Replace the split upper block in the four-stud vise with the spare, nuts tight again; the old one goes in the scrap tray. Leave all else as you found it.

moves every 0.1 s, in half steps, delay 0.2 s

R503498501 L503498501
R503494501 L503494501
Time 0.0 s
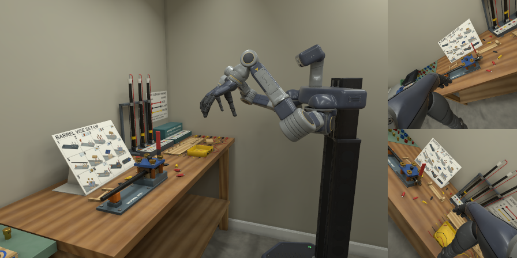C511 R525548624500600500400500509096t515488623i521606624m504606625r487607622l472604602e591534679 L526538508500600500600500491096t515512623i521394624m504394625r487393622l472396602e589543467

R503484501e497486499 L503484501e498486501
R502470499e498470501 L503470501e498470501
R504456499e500458500 L504456501e500458500
R504448501e499454496 L504448501e497452503
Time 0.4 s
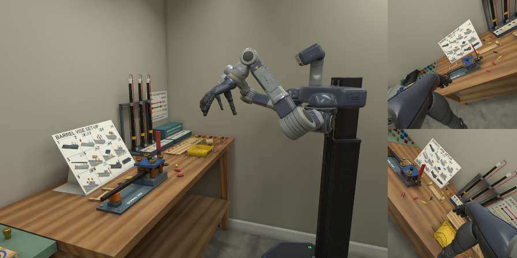C511 R525545624500600500400500509096t515488623i521606624m504606625r487607622l472604602e591532679 L526536508500600500600500491096t515512623i521394624m504394625r487393622l472396602e589541467

R503446501e499454496 L503444501e495450506
R503454501e497458497 L503452501e497456503
R503456501e497460499 L503456501e498458501
R503456501e499458498 L503456501e498458501
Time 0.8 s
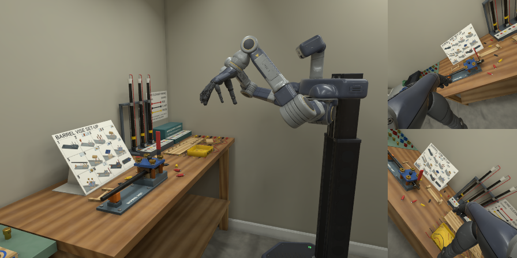C511 R525535624500600500400500509096t515488623i521606624m504606625r487607622l472604602e591522679 L526526508500600500600500491096t515512623i521394624m504394625r487393622l472396602e589531467

R503462501e500462500 L503462501e498462501
R503462501e498464501 L503462501e498462501
R503456501e497460499 L502456499e498458501
R503460501e500460500 L504458499e500460500
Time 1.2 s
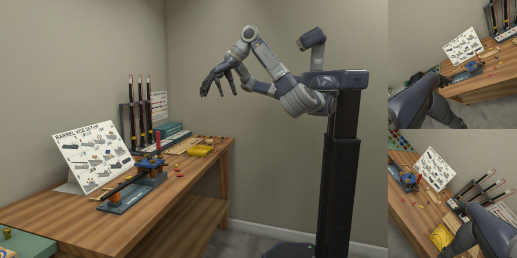C511 R525525624500600500400500509096t515488623i521606624m504606625r487607622l472604602e591513679 L526516508500600500600500491096t515512623i521394624m504394625r487393622l472396602e589522467

R503472501e501468502 L504470501e501470497
R504486501e501482504
Re498496501
hold
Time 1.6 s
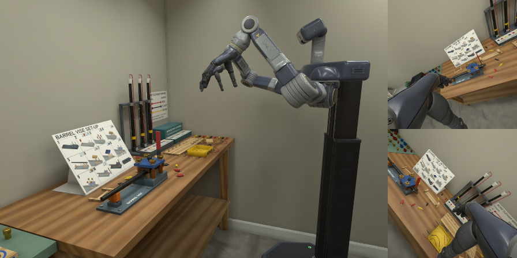C511 R525518624500600500400500508096t515488623i521606624m504606625r487607622l472604602e591504679 L526508508500600500600500491096t515512623i521394624m504394625r487393622l472396602e589513467

hold
L503496501
hold
Le485512511
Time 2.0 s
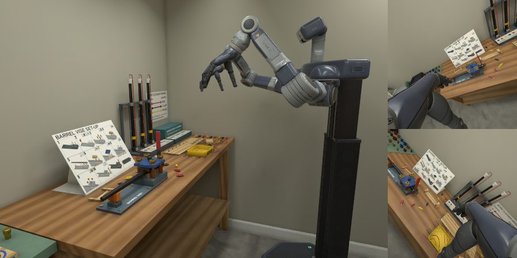C511 R525518624500600500400500509096t515488623i521606624m504606625r487607622l472604602e591504679 L526509508500600500600500491096t515512623i521394624m504394625r487393622l472396602e589513467

Le471524522
Le465532528
Le472524524
hold
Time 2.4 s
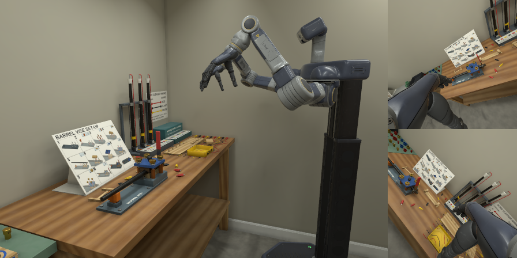C511 R526518624500600500400500509096t515488623i521606624m504606625r487607622l472604602e591504679 L526508508500600500600500491096t515512623i521394624m504394625r487393622l472396602e586516469

hold
hold
hold
Re487520492
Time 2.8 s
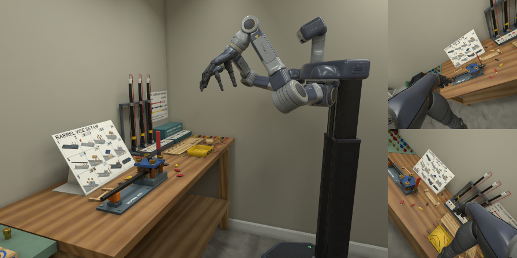C511 R525518624500600500400500509096t515488623i521606624m504606625r487607622l472604602e591504679 L526508508500600500600500491096t515512623i521394624m504394625r487393622l472396602e583519472

Re476536482
hold
Re491512492
hold
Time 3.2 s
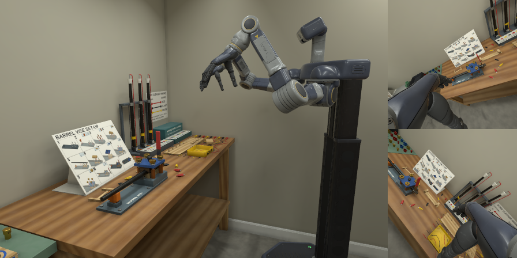C511 R525518624500600500400500509096t515488623i521606624m504606625r487607622l472604602e589508678 L526508508500600500600500491096t515512623i521394624m504394625r487393622l472396602e583519472

hold
R503498501
hold
B501501499
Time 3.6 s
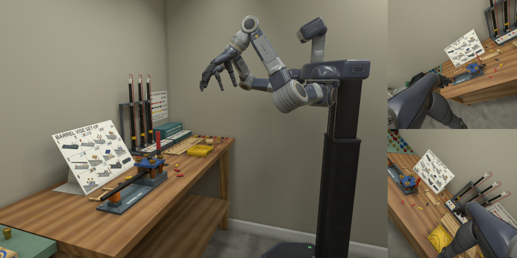C511 R525518624500600500400500509096t515488623i521606624m504606625r487607622l472604602e588509677 L526508508500600500600500491096t515512623i521394624m504394625r487393622l472396602e583519472

B505506497
B511514492
B517522487
B523530483
B528536480
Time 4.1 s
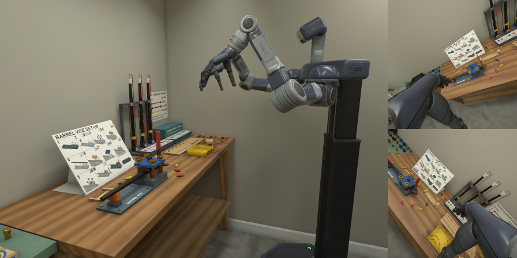C511 R524518624500600500400500510096t515488623i521606624m504606625r487607622l472604602e587509675 L524508508500600500600500490096t515512623i521394624m504394625r487393622l472396602e579519470

B533542477
B537546474
B539549472
B541551470
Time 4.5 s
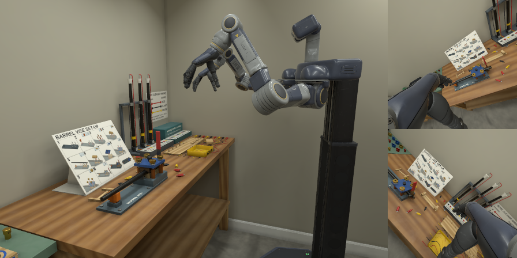C511 R513518617500600500401500516096t515488623i521606624m504606625r487607622l472604602e579509665 L505508501500600500599500484096t515512623i521394624m504394625r487393622l472396602e560519461

B542552470
B541551471
B539549472
B537546473
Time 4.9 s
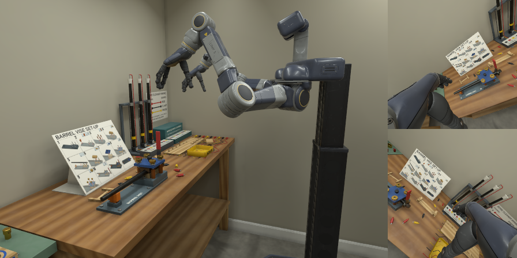C511 R497518610500600500403500525096t515488623i521606624m504606625r487607622l472604602e568509652 L479508495500600500597500475096t515512623i521394624m504394625r487393622l472396602e530519450

B534542476
B529537479
B524531482
B518523486
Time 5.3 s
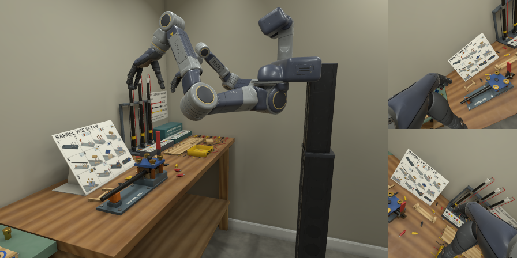C511 R482518604500600500405500532096t515488623i521606624m504606625r487607622l472604602e556509641 L454509491501600500595499468096t515512623i521394624m504394625r487393622l472396602e502519443

B512515491
B506507496
hold
hold
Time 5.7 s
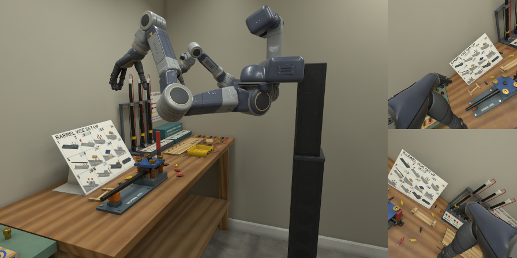C511 R474518602500600500407500536096t515488623i521606624m504606625r487607622l472604602e550509635 L441509490501600500593499463096t515512623i521394624m504394625r487393622l472396602e487519440

hold
hold
hold
hold
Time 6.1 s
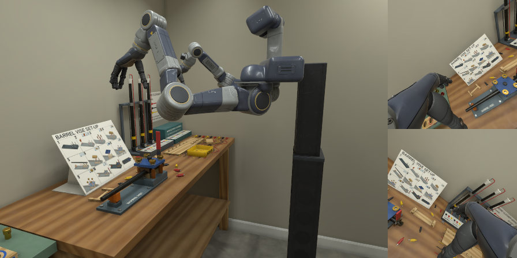C511 R475518603500600500407500537096t515488623i521606624m504606625r487607622l472604602e549509635 L442508491500600500593500463096t515512623i521394624m504394625r487393622l472396602e486519440

hold
hold
hold
Lm500503500
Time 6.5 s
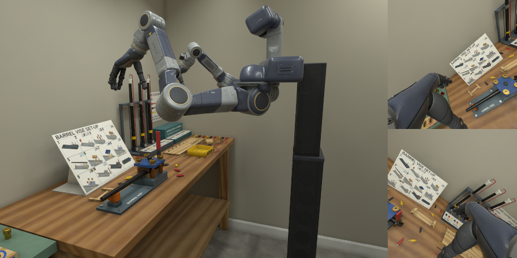C511 R474518602500600500407500537096t515488623i521606624m504606625r487607622l472604602e549509635 L441508491501600500593499463096t515512623i521394624m504394625r487393622l472396602e486519440

Li498500500m500520498r500513502l500503502
Li496500500m500547483r500546492l502524507
Li495500500m502555459r502561468l506556494
Lm502538454r503548450l507560465
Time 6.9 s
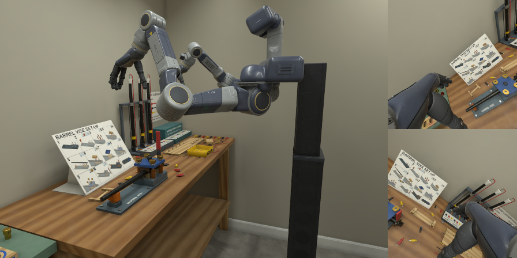C511 R474518602500600500407500537096t515488623i521606624m504606625r487607622l472604602e549509635 L441508491500600500593500463096t515512623i521394624m504400625r488396622l472396603e486519440

Li498500500m502515468r502520455l504537454
Lr501504476l501509465
Lr500500492
R502500499 L503500501t500499500i500502500m500500499r500500497l501499495
